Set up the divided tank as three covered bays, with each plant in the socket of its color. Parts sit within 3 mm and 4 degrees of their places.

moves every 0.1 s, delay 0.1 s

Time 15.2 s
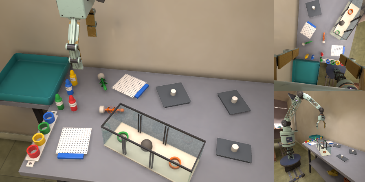C546 R454644435500600500487500401176e372492384

hold
B505500500
B518500500
B533500500
B542500500
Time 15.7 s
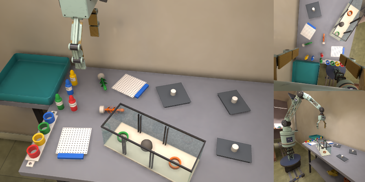C546 R459644435501600500487500401176e375492383

B540500500
B530500500
B514500500
hold
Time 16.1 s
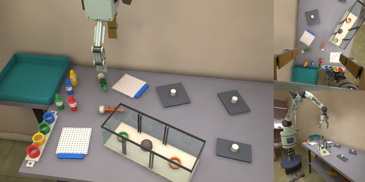C546 R475645432499600500487500401176e391493381

hold
hold
hold
hold
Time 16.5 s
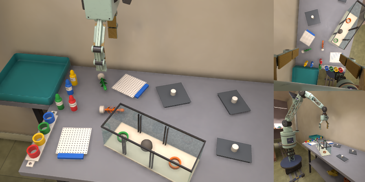C546 R474644432500600500487500401176e392493381

R506504501500500502460
R514508502500500505460
R524517504501499510460
R529523503502498514500
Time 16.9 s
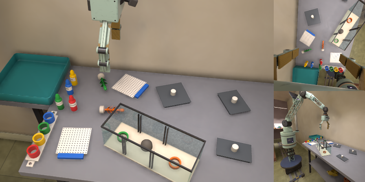C546 R478647433495600500487499401171e395496382

R530531501503498515460
R524534497504499515460
R517537493503499516460
R510541488503499517460
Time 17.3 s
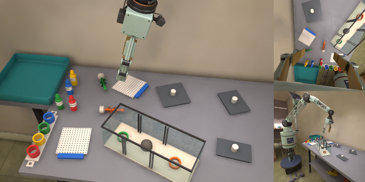C546 R489659433472596502490500400126e418516385

R503543487502499518460
R497541485502499518460
R495540487501499518460
R494537488501499518460
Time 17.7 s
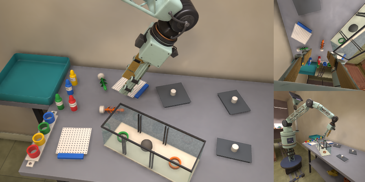C546 R490677427448585504492500400068e438541385

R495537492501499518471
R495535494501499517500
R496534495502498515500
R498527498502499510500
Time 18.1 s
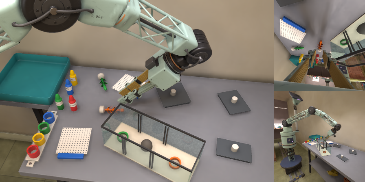C546 R488692424428570503494499400032e452569385

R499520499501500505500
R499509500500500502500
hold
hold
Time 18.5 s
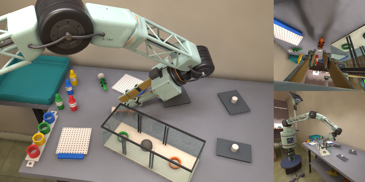C546 R487699424423564503495500400032e457584385

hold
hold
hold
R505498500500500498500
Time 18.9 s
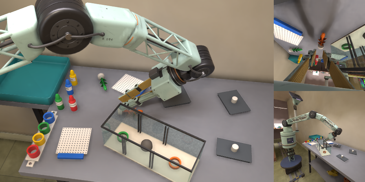C546 R487699424423564504495500400032e457584385

R511494499500500497500
R520489498500500495500
R528490497500500492500
R529502497500500492500
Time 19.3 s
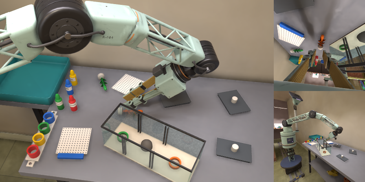C546 R494696423427568504495500400032e457583384

R524517498499500493500
R514529499499500496500
R504530500
R500524500
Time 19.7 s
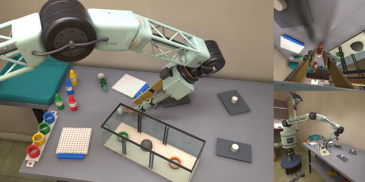C546 R502703422433574503496500400032e458589383

R499515500
R500506500
hold
hold
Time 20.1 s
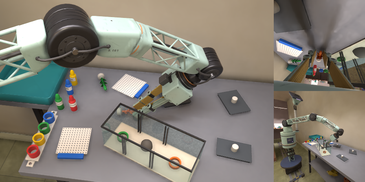C546 R502708422433574503495500400032e459594384

hold
hold
R501493500
R501486500
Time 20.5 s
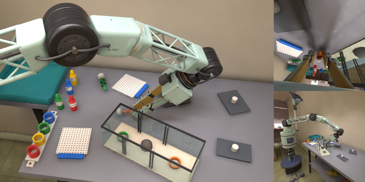C546 R502708422433574503495500400032e459593384

R500481500
R499484500
R499490500
hold
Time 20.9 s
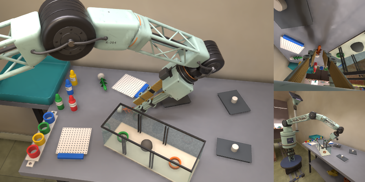C546 R502701422433575503495500400032e458588383

hold
hold
hold
hold
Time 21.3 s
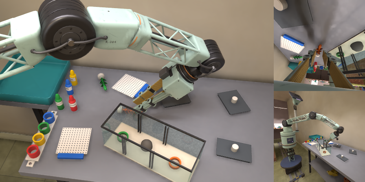C546 R502701422433574503495500400032e458587383

hold
R502495499
R504490498
R507491497
R508500497
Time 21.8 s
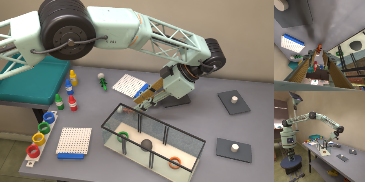C546 R503699422433574503495500400032e458587383

R505516498
R501528500
R500527501
R500517500501501500500
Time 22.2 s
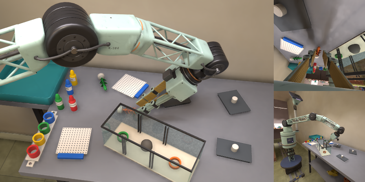C546 R505704421433574503495500400032e459594382

hold
R500502500
R500500501
R500500500
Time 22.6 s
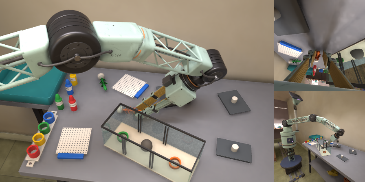C546 R505708421433574504495501400032e460597382

R500500500499500500474
R500500500
hold
hold
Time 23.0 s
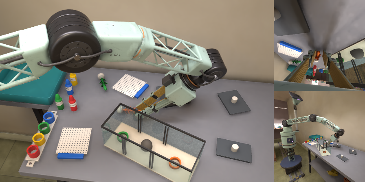C546 R505709421433574503495500400029e460597382

hold
hold
hold
hold
R500492500
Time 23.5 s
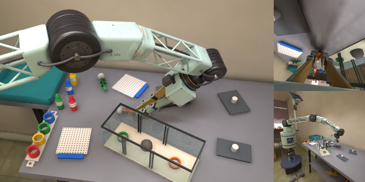C546 R505708421433574503495500400013e460597382

R500484500501500499500
R501476499501500494500
R502473498502500490500
R503470498502500487500
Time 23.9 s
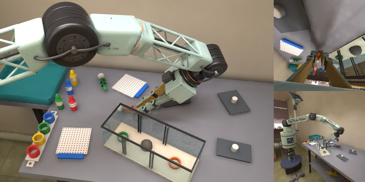C546 R505703421435576504494501400013e459589382

R505471497502500485500
R506471496502499484500
R509470494503499483500
R511470492503499482500
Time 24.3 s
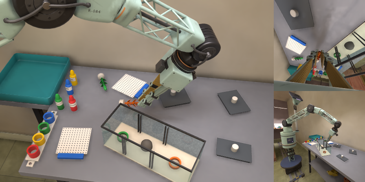C546 R507691420452587507495506400013e450560379

R512470490503499481500
R513470489504499481500
R515471487504499481500
R516472485504499481500
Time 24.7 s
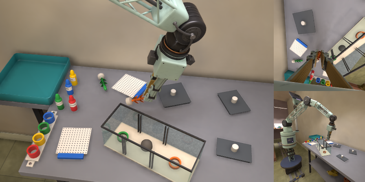C546 R512678416477597512499512401013e437533373

R517473484503500481500
R518473482503500481500
R518475480503500481500
R517476478503500481500
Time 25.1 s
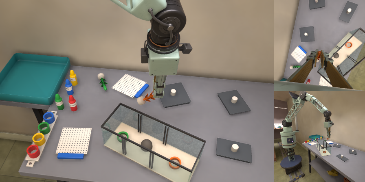C546 R519667409505598518504518402013e424514365

R517477475502501481500
R516477472501502481500
R515479469500503481500
R513481466499505481500
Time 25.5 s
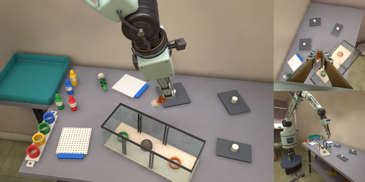C546 R526657398532592522509520402013e413501357

R509484464497506482500
R506487462494507483500
R502494463493507485500
R499502464492507488500
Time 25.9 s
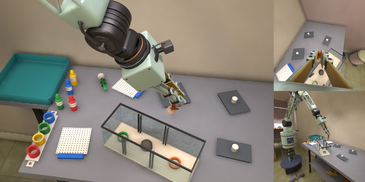C546 R531648383557581515506514401013e405493352

R499505467491508489500
R497512469487509492500
R497518474487508493500
R498520485489506496500
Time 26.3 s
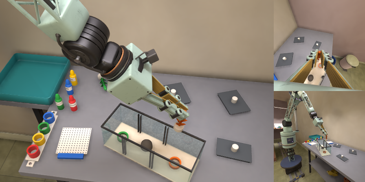C546 R530649369570571499498501400013e404493353

R499517494493504498500
R500511500
R501505502499501500500
hold
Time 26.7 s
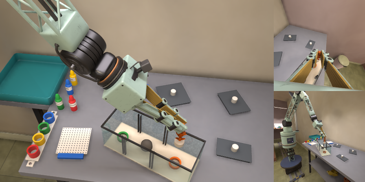C546 R529655364573567487492491401013e409498358

R500500501
hold
hold
R501507500501500500500
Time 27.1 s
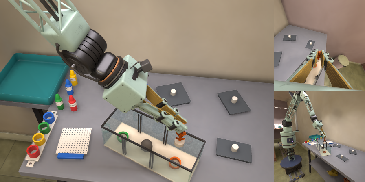C546 R529656365573567487491490401013e409498358

R501517500502501500500
R501531500502502500500
R500543501
R501547501
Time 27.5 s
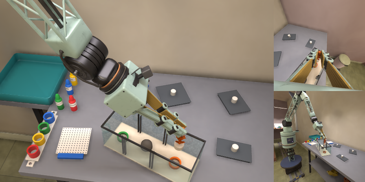C546 R530663364572568487490493401013e414502359

R500545500
R499537500
R499526500
R499518500
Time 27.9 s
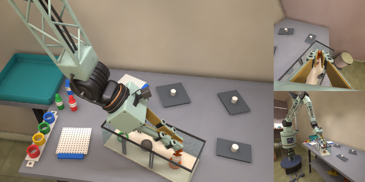C546 R530682365573567487489492401012e426515363

R499514500
R500513500
R500511500
R500508500
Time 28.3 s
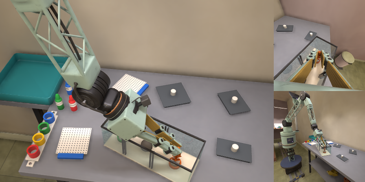C546 R530689365573568487490492401012e430520364

R500507500
R500505500
R500503500
R500501500
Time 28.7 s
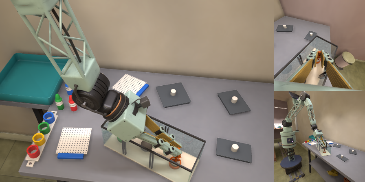C546 R530689365573567487489493401012e431521365

hold
hold
R499502499500500501510
hold
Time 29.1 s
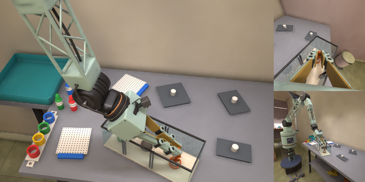C546 R530689365573567487490493401012e431521365

hold
hold
R500497500
R500491500
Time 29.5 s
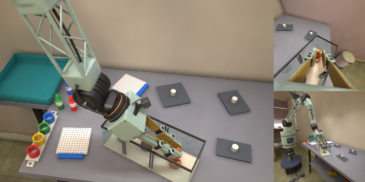C546 R530690365572568487490493401023e431521364

R500482500500499500500
R500467501
R499457504499497502500
R495456513497491505500
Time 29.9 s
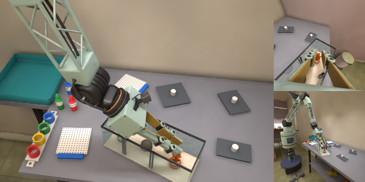C546 R530682365573568488490493401023e426515363

R493462521495486507500
R490472529495483507500
R488482535495483508500
R486490536496483508500
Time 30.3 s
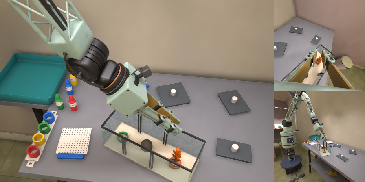C546 R527665373568573496509486401023e413501360

R485493538496482507500
R484497537497482507500
R483498538497482507500
R482501537498481507500
